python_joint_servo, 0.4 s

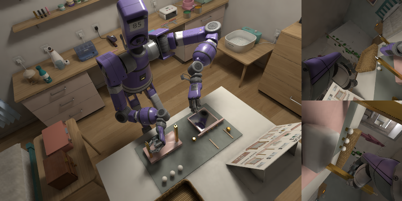R joints 37 14 -40 105 -62 -96 -11, 477 -243 133, 4 -98 -17, 100 5 -4, 11, tips 15 32 125, 24 59 126, 6 58 125, -10 43 56. L joints 131 54 -113 127 36 -32 51, 513 60 291, 48 -15 -87, -52 75 -41, 20, tips 15 -29 125, 24 -65 125, 6 -64 125, -10 -40 66. Torso joints 459. Base. Camera 935 -371 1087, -60 26 -75, 55 82 -15
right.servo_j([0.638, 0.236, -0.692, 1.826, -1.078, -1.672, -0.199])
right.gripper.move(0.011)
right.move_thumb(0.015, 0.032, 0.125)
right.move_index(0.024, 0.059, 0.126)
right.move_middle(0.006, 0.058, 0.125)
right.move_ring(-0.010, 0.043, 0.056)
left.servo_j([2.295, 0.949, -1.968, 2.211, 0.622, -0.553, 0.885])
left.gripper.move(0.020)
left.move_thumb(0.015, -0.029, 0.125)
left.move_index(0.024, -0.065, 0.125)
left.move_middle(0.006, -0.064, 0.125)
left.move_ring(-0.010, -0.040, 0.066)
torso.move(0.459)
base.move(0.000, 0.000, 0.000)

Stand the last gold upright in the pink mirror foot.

right.servo_j([0.638, 0.236, -0.692, 1.826, -1.077, -1.672, -0.199])
right.gripper.move(0.018)
right.move_thumb(0.016, 0.028, 0.124)
right.move_index(0.024, 0.062, 0.125)
right.move_middle(0.006, 0.062, 0.124)
right.move_ring(-0.010, 0.042, 0.056)
left.move_index(0.024, -0.064, 0.125)
left.move_middle(0.006, -0.065, 0.125)
left.move_ring(-0.010, -0.040, 0.065)
